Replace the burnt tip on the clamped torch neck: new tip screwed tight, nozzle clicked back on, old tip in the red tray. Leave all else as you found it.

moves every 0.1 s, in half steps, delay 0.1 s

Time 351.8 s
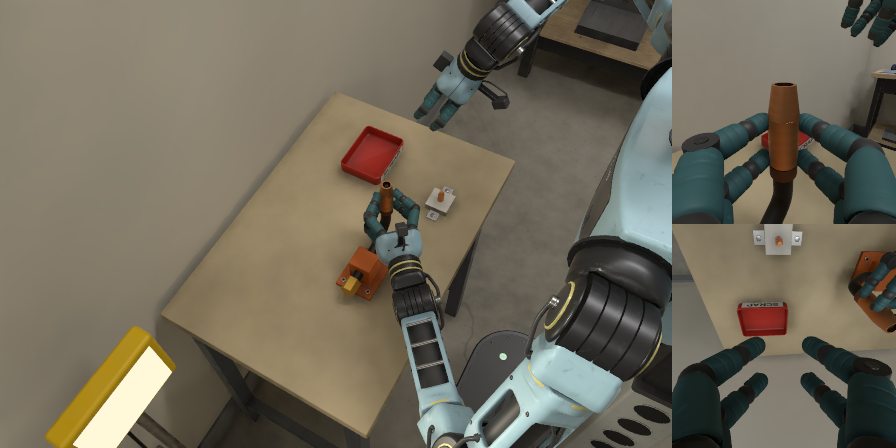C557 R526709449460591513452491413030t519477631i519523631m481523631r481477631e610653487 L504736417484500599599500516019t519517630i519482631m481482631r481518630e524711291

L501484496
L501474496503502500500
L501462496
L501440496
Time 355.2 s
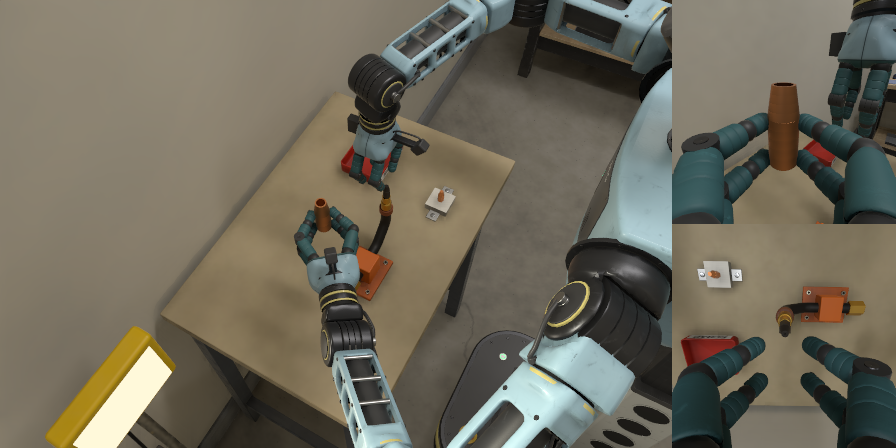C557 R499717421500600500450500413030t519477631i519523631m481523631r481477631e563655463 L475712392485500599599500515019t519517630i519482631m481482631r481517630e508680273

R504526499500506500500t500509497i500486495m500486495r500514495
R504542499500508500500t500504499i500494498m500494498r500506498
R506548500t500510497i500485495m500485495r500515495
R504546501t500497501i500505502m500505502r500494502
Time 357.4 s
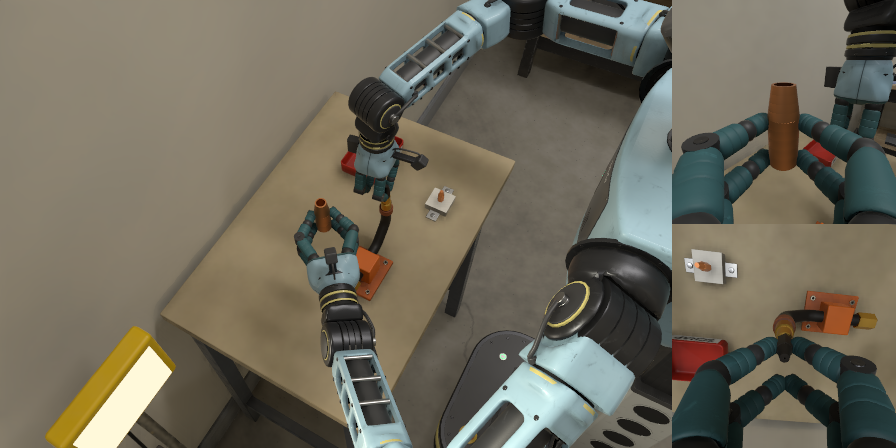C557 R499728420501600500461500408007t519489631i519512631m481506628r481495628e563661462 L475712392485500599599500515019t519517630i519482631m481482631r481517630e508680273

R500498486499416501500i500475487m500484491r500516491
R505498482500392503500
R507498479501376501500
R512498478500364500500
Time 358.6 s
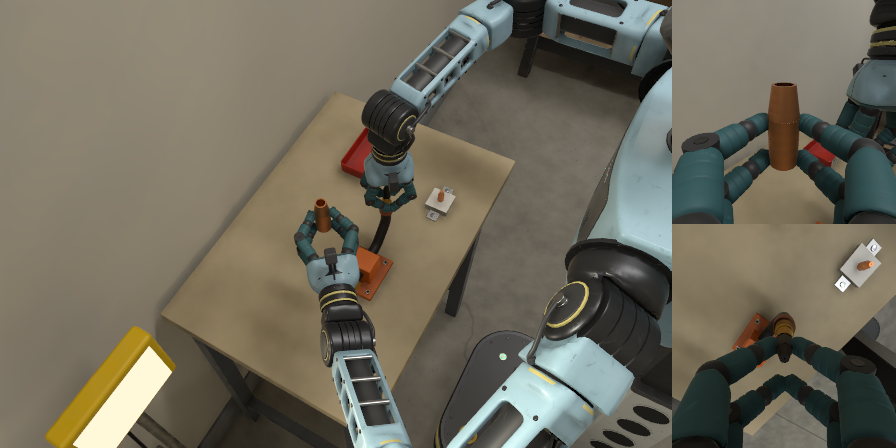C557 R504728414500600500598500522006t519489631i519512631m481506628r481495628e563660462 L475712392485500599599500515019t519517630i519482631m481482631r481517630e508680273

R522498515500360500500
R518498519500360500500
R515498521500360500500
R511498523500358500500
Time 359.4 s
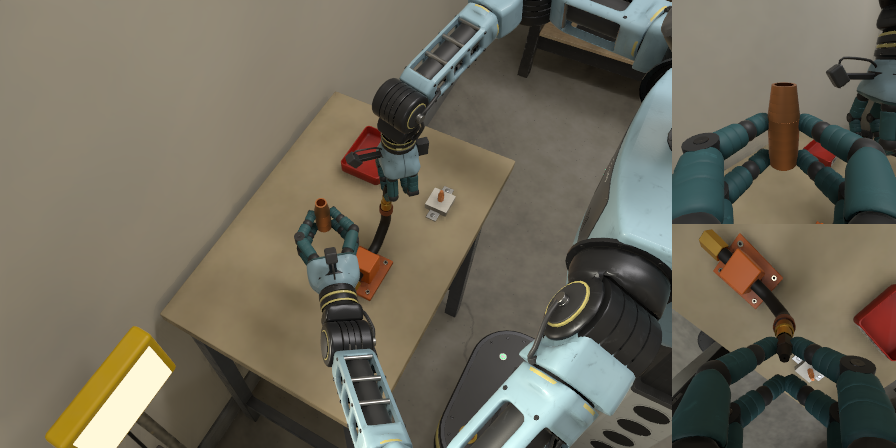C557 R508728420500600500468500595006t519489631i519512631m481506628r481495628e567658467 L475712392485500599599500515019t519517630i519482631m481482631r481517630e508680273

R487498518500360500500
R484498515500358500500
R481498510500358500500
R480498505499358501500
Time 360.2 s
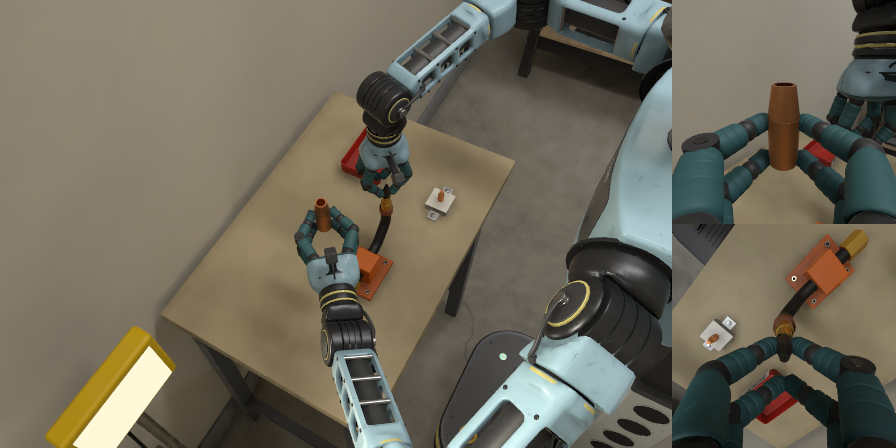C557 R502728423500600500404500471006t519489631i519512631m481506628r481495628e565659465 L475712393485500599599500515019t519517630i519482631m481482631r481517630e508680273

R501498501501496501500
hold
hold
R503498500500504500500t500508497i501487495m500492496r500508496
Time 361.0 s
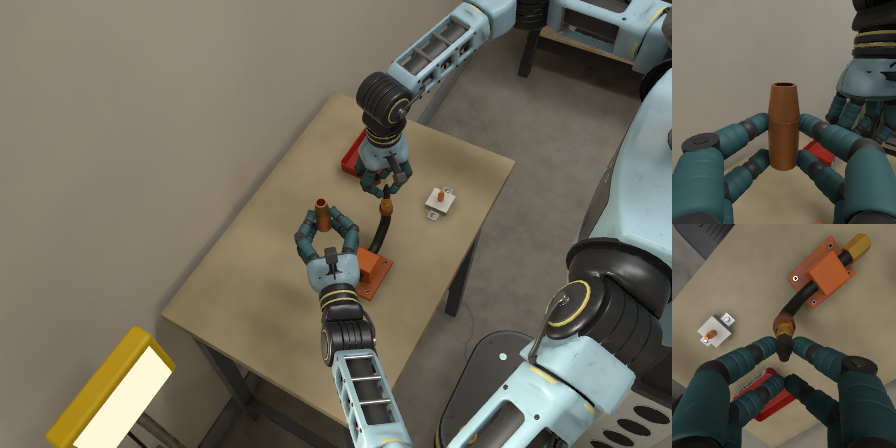C557 R502728423500600500405500470011t519487631i519514631m481508629r481493628e565658465 L475712393485500599599500515019t519517630i519482631m481482631r481517630e508680273

R506498500500522500500t500497500r500497500
R513500502500558500500t500498500m500504501r500495501e504496504
R520500500500598500500m500505502r500494502e508494509
R526500498500628500500t500499500m500505502r500494502e511492512
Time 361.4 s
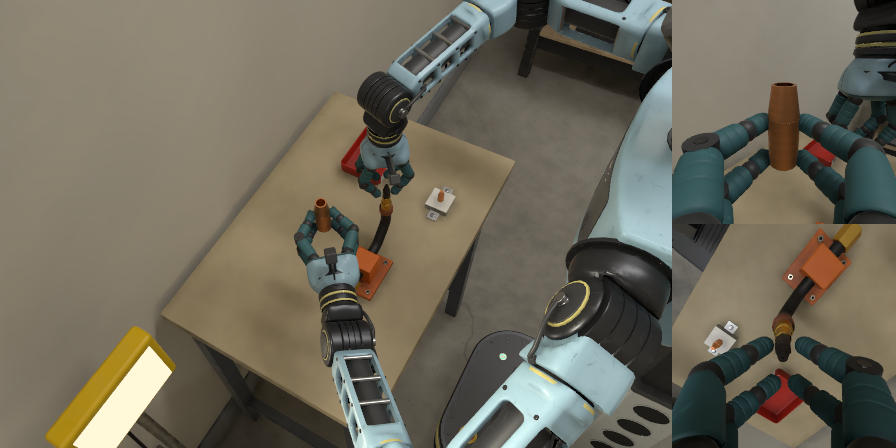C557 R503728423500600500400500492018t519484631i519517631m481512629r481489629e565658465 L475712392485500599599500515019t519517630i519482631m481482631r481517630e508680273

R526498495500640500500m500505502r500495502
R524498491500642500500
R520498486500642500500
R516498482500644500500
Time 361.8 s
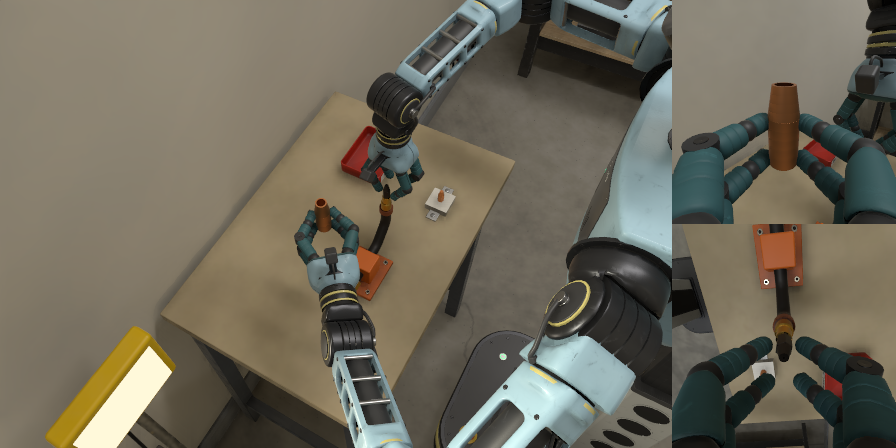C557 R507728422500600500426500567019t519483631i519517631m481517631r481484631e567657467 L475712392485500599599500515019t519517630i519482631m481482631r481517630e508680273

R512498480500644500500r500499500
R507500479500644500500
R503500477500644500500
R499500479500644500500 Lt500475488i500541470m500541470
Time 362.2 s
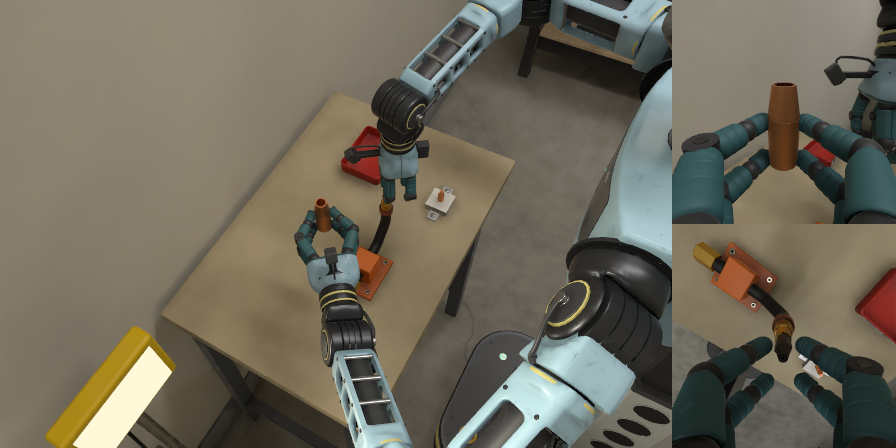C557 R508728418500600500502500600019t519483631i519517631m481517631r481483631e567658466 L475712392485500599599500515019t519517630i519482631m481482631r481517630e508680273

R495498480500644500500
R490498481500644500500
R486498486500642500500
R482500490500642500500
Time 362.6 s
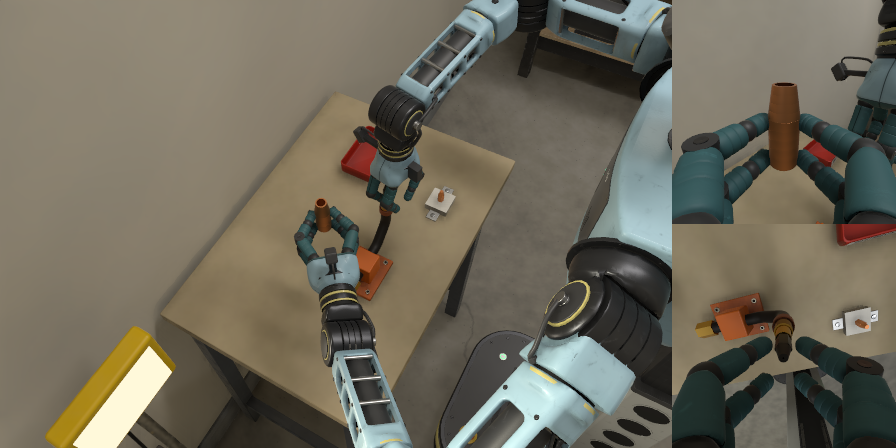C557 R506728415501600500577500564019t519483631i519517631m481517631r481483631e565659464 L475712392485500599599500515019t519517630i519482630m481482630r481517630e508680273

R480500494501642501500e486500483
R480498500501644501500e489500486
R482498504500644500500e492502489
R483498508500644500500e494504491
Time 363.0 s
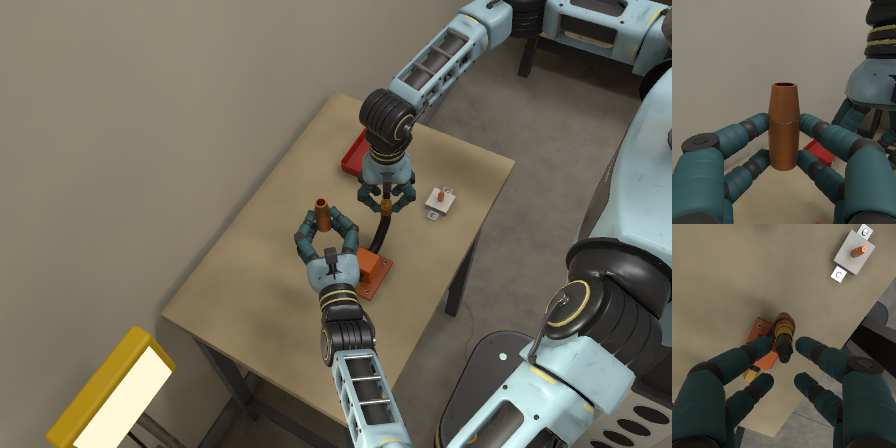C557 R502728414500600500599500484019t519483631i519517631m481517631r481483631e562659461 L475712392485500599599500515019t519517630i519482630m481482630r481517630e508679273

R484500512500644500500e496504493
R487500515500644500500e496502496 Le501506501
R491498520500644500500
R495498521500642500500
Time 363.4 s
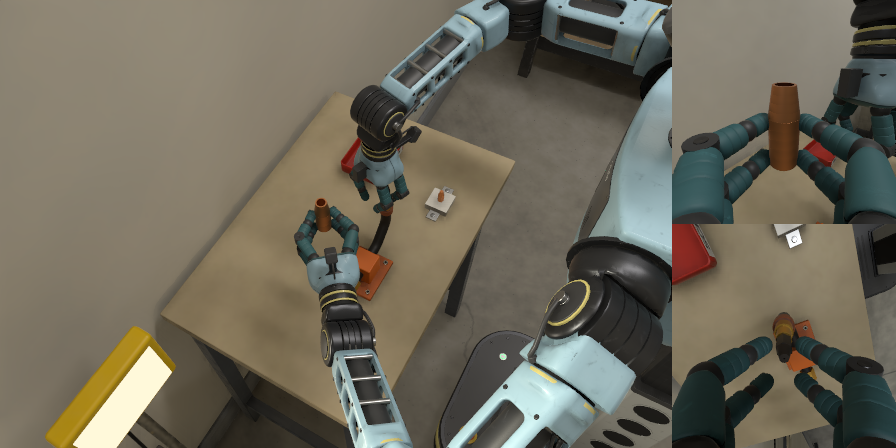C557 R499728416500600500552500415019t519483631i519517631m481517631r481483631e561660460 L475712392485500599599500515019t519517630i519482630m481482630r481517630e508679273

R500498523500634500500
R503500517500596500500
hold
R503498503500518500500
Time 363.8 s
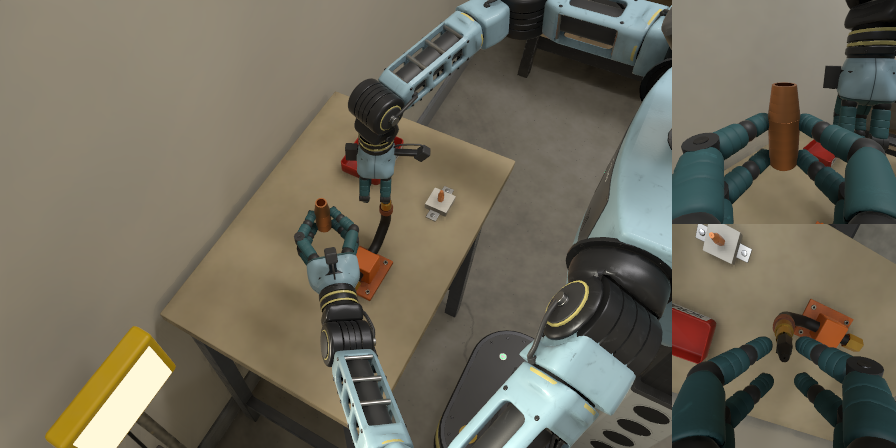C557 R499728419500600500485500401019t519483631i519517631m481517631r481483631e562660461 L475712392485500599599500515019t519517630i519482630m481482630r481517630e509680273

R503498500
hold
hold
R503500500500496500500t500505500i500495500m500495500r500504500
R503500500500494500500
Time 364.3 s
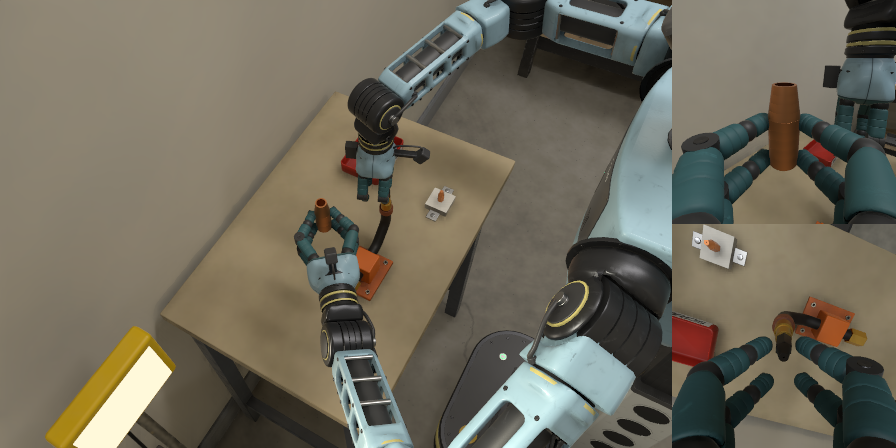C557 R499728419500600500481500402019t519483631i519517631m481517631r481483631e562660461 L475712392485500599599500515019t519517630i519482630m481482630r481517630e509680273

R503500500500492500500t500506500i500495500m500495500r500504500
R504498499500492500500t500504500i500495500m500495500r500505500
R504498499500490500500t500501500i500498500m500499500r500501500
R503498497501480501500t500511495i500483492m500485493r500515493
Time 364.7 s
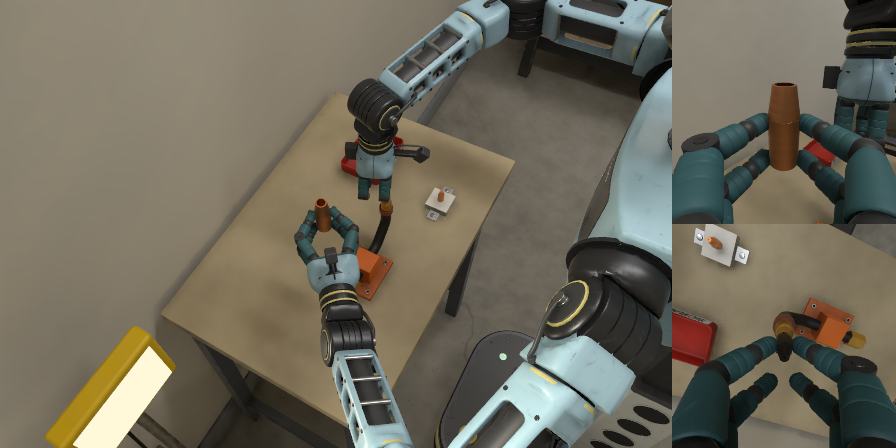C557 R499728419500600500485500401010t519487632i519514632m481512631r481487631e562660461 L475712392485500599599500515019t519517630i519482630m481482630r481517630e509680273

R504498490501442501500t500520489i500471483m500474484r500526485
R506498483499400501500i500470482m500474484r500525485
R509498480500372500500t500518491i500473485m500481489r500519490
R513498479500360500500r500518490
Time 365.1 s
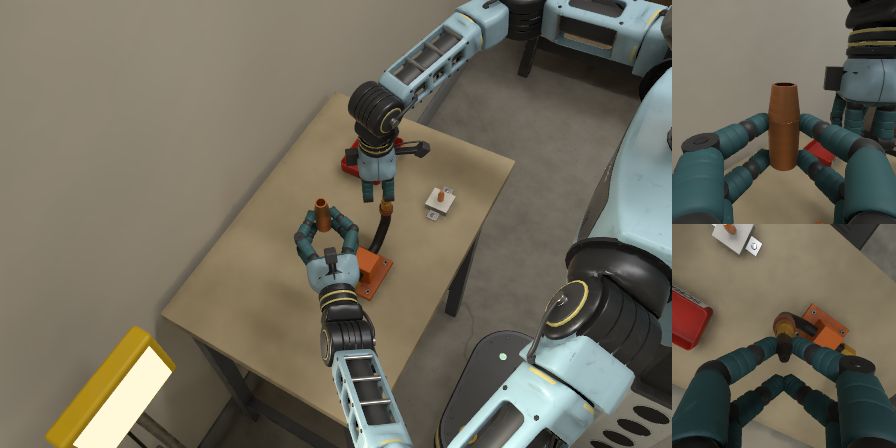C557 R499728418500600500505500400007t519489631i519512631m481505628r481494628e562660460 L475712393485500599599500515019t519517630i519482630m481482630r481517630e509680273

R519496482500358500500t500517492m500482490
R521496485500356500500i500474486
R524498491500356500500
R526498495500356500500t500516492i500475486m500483490r500516491
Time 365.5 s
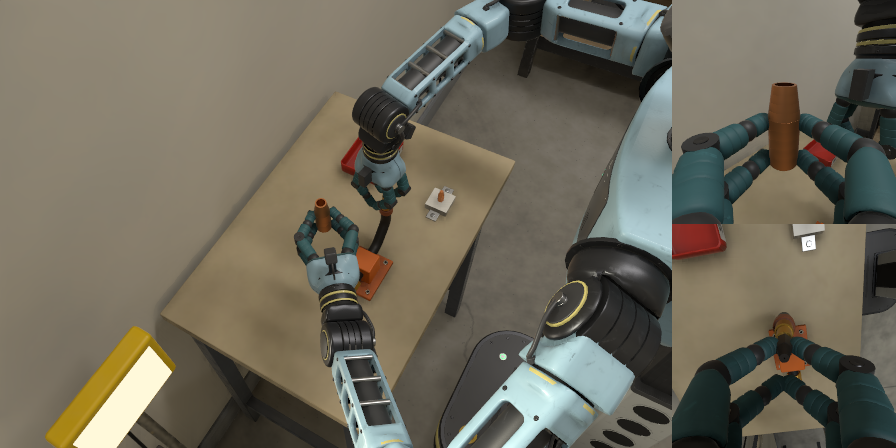C557 R501728415500600500583500444006t519489631i519512631m481505628r481494628e561660460 L475712392485500599599500515019t519517630i519482630m481482630r481517630e509680273

R527496499500358500500i500475487m500483491
R527496505500358500500t500516493i500476487m500484491
R525498509500358500500r500516492
R522498515500356500500
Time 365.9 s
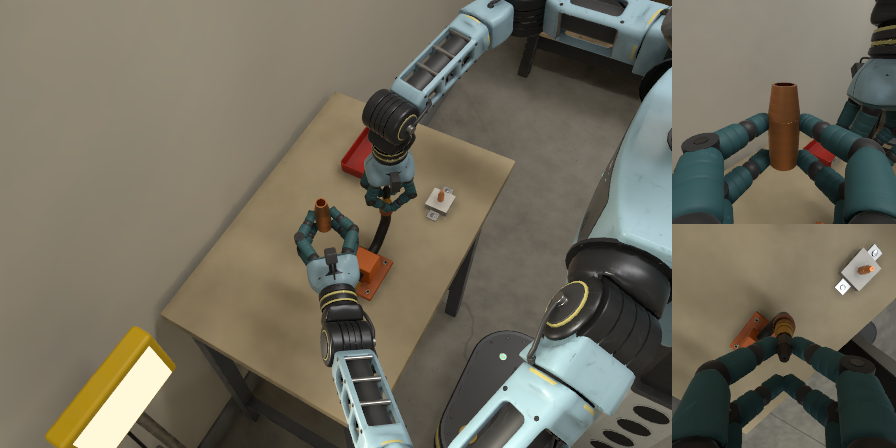C557 R505728414500600500597500526007t519489631i519512631m481505628r481494628e563659462 L475712392485500599599500515019t519517630i519482630m481482630r481517630e509680273

R520498517500356500500
R515498521500356500500t500515493i500477488m500485492r500515492
R511498523500356500500r500514492
R507498524500356500500i500478489
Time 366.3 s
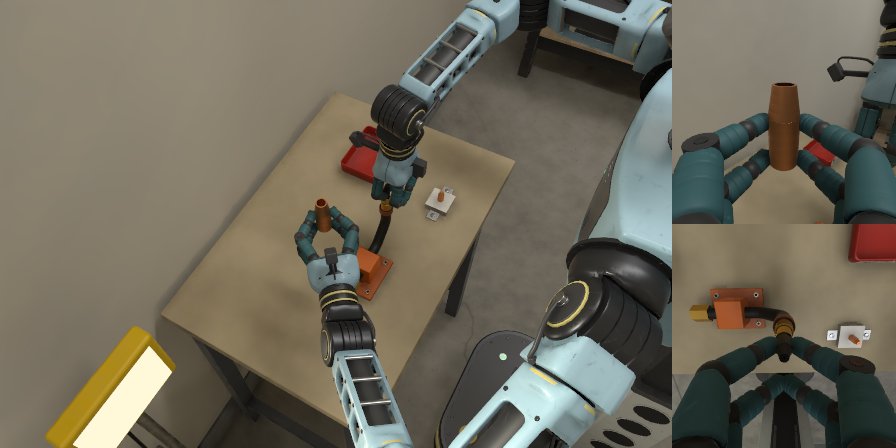C557 R508728416500600500543500590007t519489631i519512631m481505628r481494628e566659465 L475712392485500599599500515019t519517630i519482630m481482630r481517630e509680273

R501498524500358500500t500514494m500486492r500513493e508492509
R497498523500358500500e506492506
R491498520500356500500e501492501
R487498518500356500500
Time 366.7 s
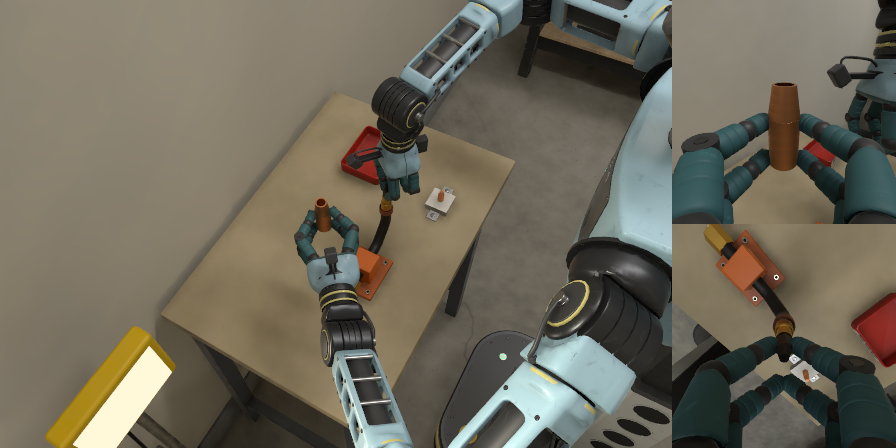C557 R508728420500600500461500592007t519489631i519512631m481505628r481494628e567658467 L475712392485500599599500515019t519517630i519482630m481482630r481517630e509680273

R484496515500356500500
R481498510500356500500
R480498505499356501500
R482498501499364501500i500479490m500487493
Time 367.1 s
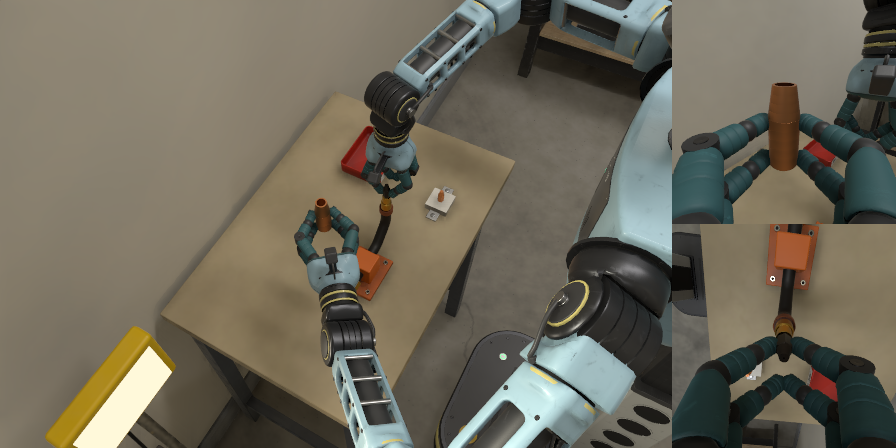C557 R505728423500600500405500530007t519489631i519512631m481505628r481494628e566658466 L475712393485500599599500515019t519517630i519482630m481482630r481517630e509680273

R487498498499404501500
R496498499501450501500
R500498500
hold
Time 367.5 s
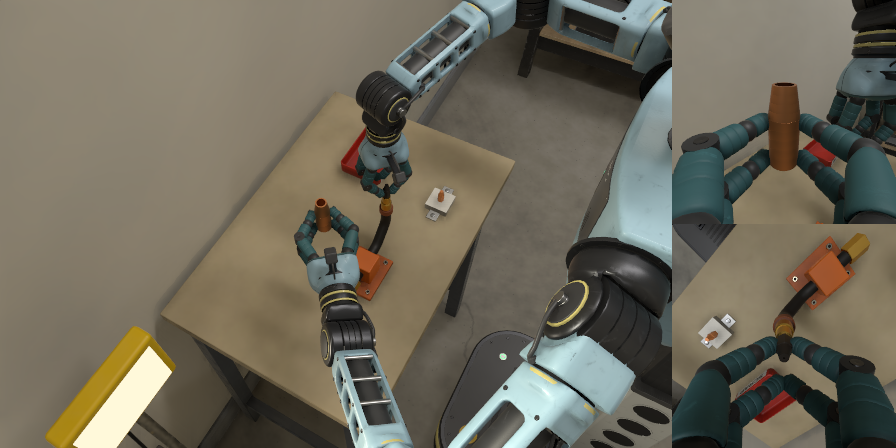C557 R502728423500600500405500469007t519489631i519512631m481505629r481494628e565658465 L475712392485500599599500515019t519517630i519482630m481482630r481517630e509680273

hold
hold
R503498500500502500500t500507497i500489496m500493497r500506497
R503498500500504500500t500501500i500501500m500501500r500501500
R504498501500508500500t500498500i500502500m500502500r500498500
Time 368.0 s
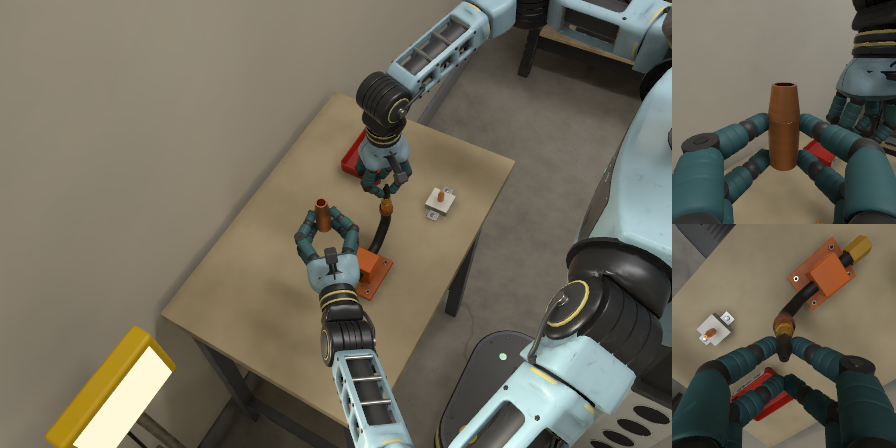C557 R502727423500600500405500468008t519489631i519512631m481505629r481494629e565658465 L475712392485500599599500515019t519517630i519482630m481482630r481517630e509680273

R504498501500510500500t500496500i500504500m500504500r500496500
R504498501500512500500t500495499i500505499m500507500r500494500
R507498502500520500500t500495499m500508501r500493501
R513498502499558501500t500497500i500502500m500507502r500493502
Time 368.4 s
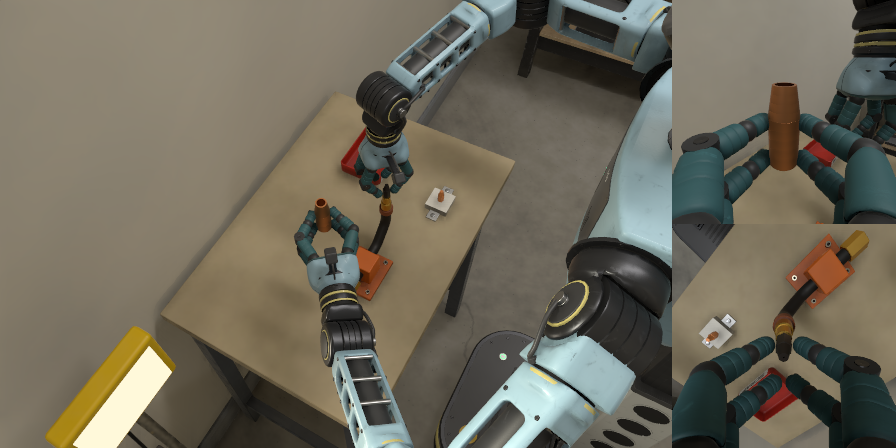C557 R502727423500600500403500474016t519484631i519516631m481510629r481489629e565658465 L475712392485500599599500515019t519517630i519482630m481482630r481517630e509680273

R520500500499598501500m500505502
R524500496500628500500r500496501
R526500495500640500500m500502501r500498501
R523498489500642500500e506494506
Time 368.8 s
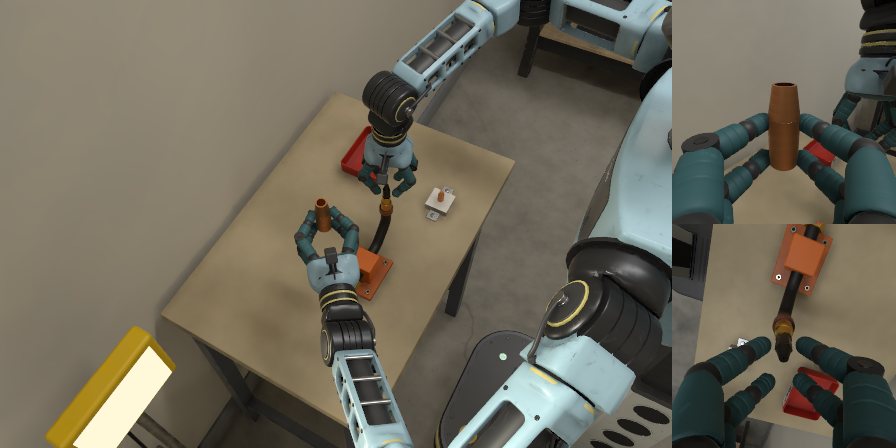C557 R505727423500600500405500530020t519482631i519518631m481516631r481484630e566658466 L475712393485500599599500515019t519517630i519482630m481482630r481517630e509680273

R520498486500644500500m500501500
R516498482499644499500
R513498479499644499500
R507500479500644500500
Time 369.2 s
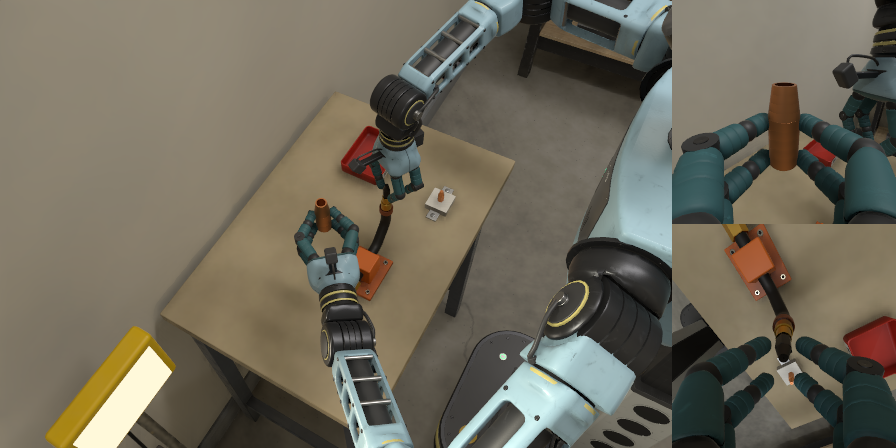C557 R508727420500600500460500592020t519482631i519518631m481517631r481483631e567657467 L475712392485500599599500515019t519517630i519482630m481482630r481517630e509680273

R505500479500644500500
R499500479500644500500
R495498480500644500500 Lt500476489m500541470
R489498483500642500500
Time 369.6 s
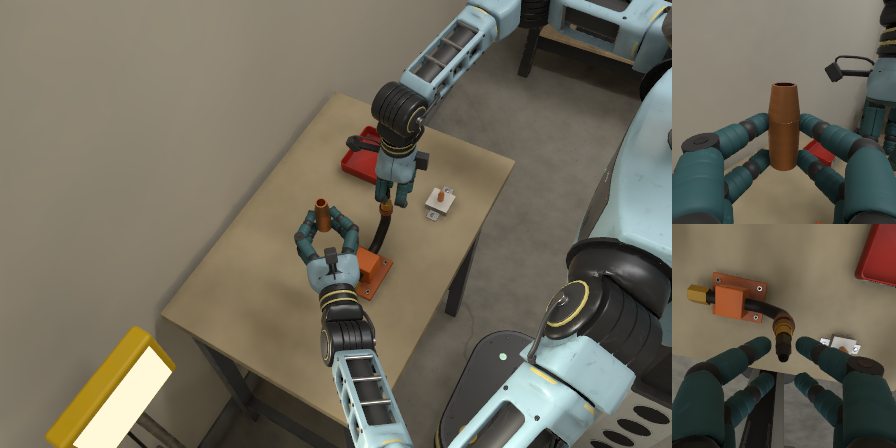C557 R508727417500600500543500590020t519482631i519518631m481517631r481483631e566658465 L475712392485500599599500515019t519517630i519482630m481482630r481517630e509680273

R486498486500642500500
R483500491500644500500e486502483
R482500493500644500500e486500483
R482498498500644500500
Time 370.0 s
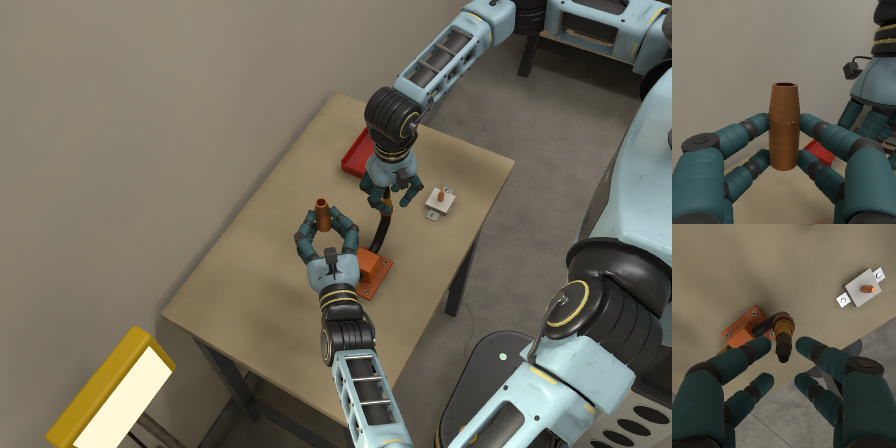C557 R505727414500600500596500526020t519482631i519518631m481517631r481483631e563659463 L475712392485500599599500515019t518518630i519483630m481482630r481517630e509680273

R480498502500642500500
R481498510500644500500
R484500512500644500500
R488500517500644500500
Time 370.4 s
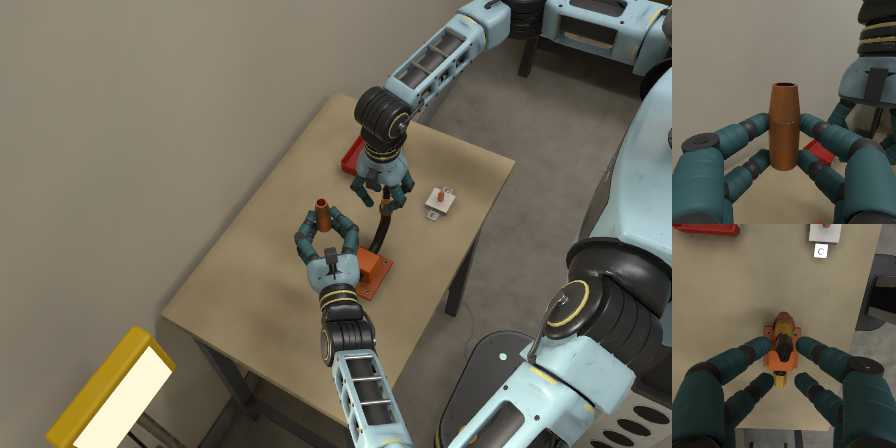C557 R501727415500600499583499444020t519482631i519518631m481517631r481483631e562660460 L475712392485500599599500515019t518518630i519483630m481482630r481517630e509680273

R491498520501642499500
R495498521501642499500
R498498521500636500500
R501500516501596501500
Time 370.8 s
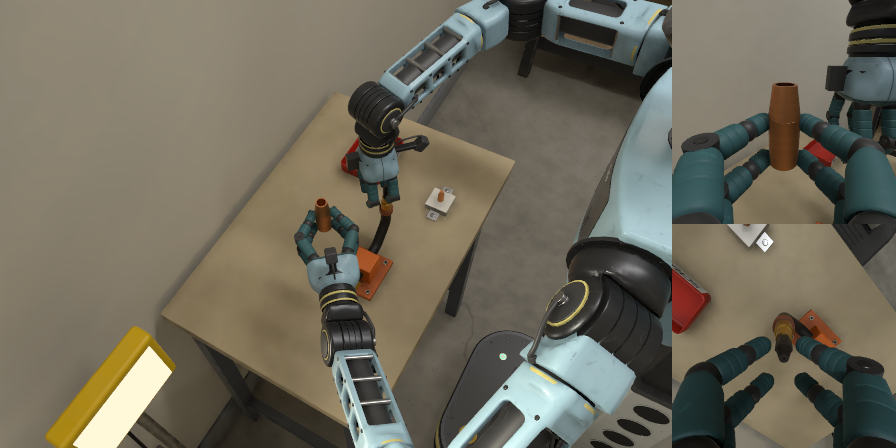C557 R499727418501600500513500401020t519482631i519518631m481517631r481483631e562660460 L475712392485500599599500515019t518518630i519483630m481482630r481517630e509680273

R503500509500550500500
hold
R504498501500504500500
hold
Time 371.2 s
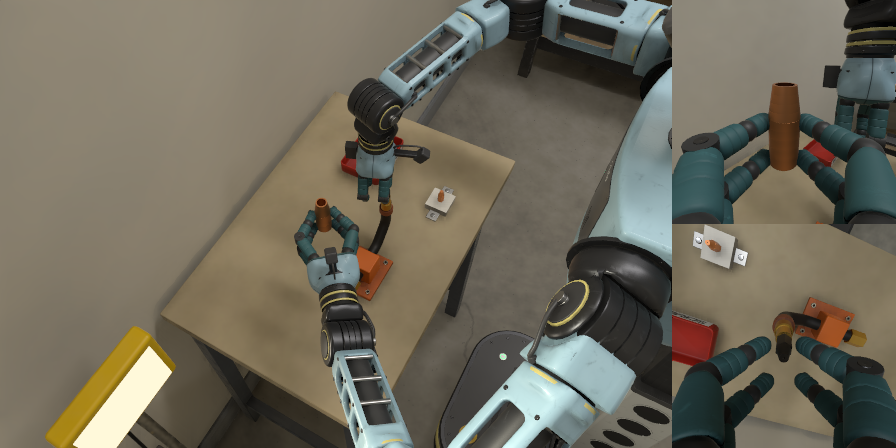C557 R499727419501600500481500402020t519482631i519518631m481517631r481483631e562661461 L475712392485500599599500515019t518518630i519483630m481482630r481517630e509680273

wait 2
R503498500500498500500t500505500i500495500m500495500r500505500
R503498500500494500500
R501498499500492500500i500495500m500495500r500505500
R501500499499492501500t500505500i500495500m500495500r500505500
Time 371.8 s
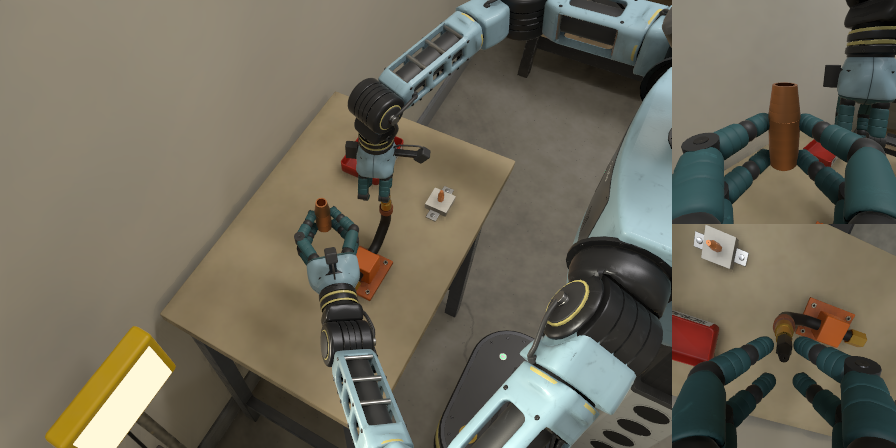C557 R499727419501600500482500402014t519485631i519515631m481515631r481486631e562661461 L475712392485500599599500515019t518518630i519483630m481482630r481517630e509680273

R501500499499488501500t500505498i500490496m500491496r500509496
R503500497500480500500t499516492i500475487m500476487r500524487
R503498492500442500500t499524485i500464475m500467476r500533476
R505498485500402500500t500521488i500468479m500474482r500526482
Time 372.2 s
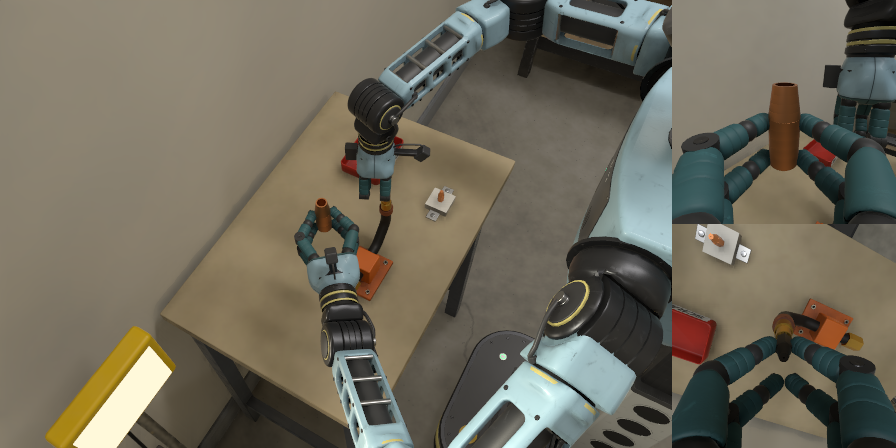C557 R499727419500600500489500401008t519488631i519512631m481506629r481494629e562661461 L475712392485500599599500515019t518518630i519483630m481482630r481517630e509680273

R509496480499372501500i500468479m500475483r500525483
R513496479500360503500t500521489i500466478m500474482r500526482
R519496482500356503500i500466477r500527481
R521496485501356501500t500522488m500473481
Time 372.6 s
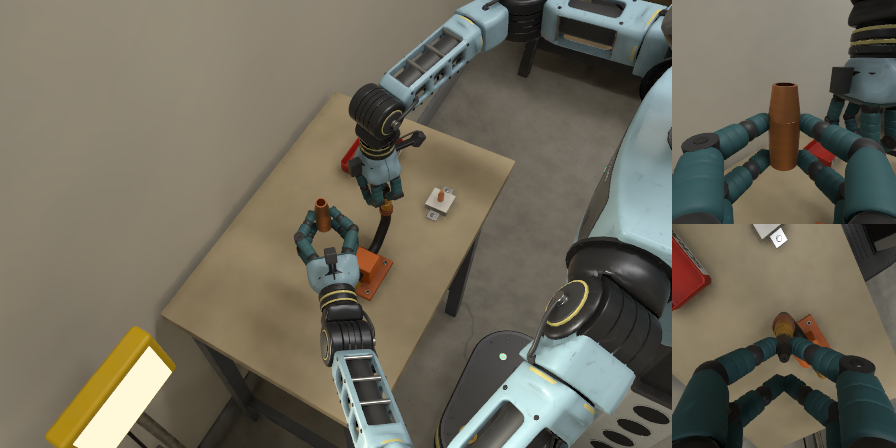C557 R499727416500600500552500415006t519489630i519511631m481505628r481495628e561661460 L475712392485500599599500515019t518518630i519483630m481482630r481517630e509680273

R524496491500356500500
R526498495500358500500
R525498500500358500500e508488511
R527496505500356500500
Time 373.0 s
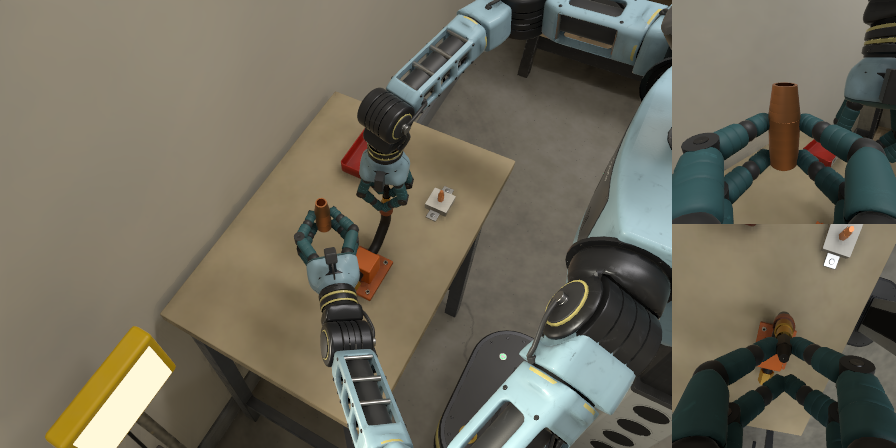C557 R503727414500600500599500484006t519489630i519511631m481505628r481495628e562660461 L475712392485500599599500515019t518518630i519483630m481482630r481517630e509680273

R525496509500356500500
R522496515500356500500t500521489m500474482r500526482
R519496517501358501500
R517496520501358501500
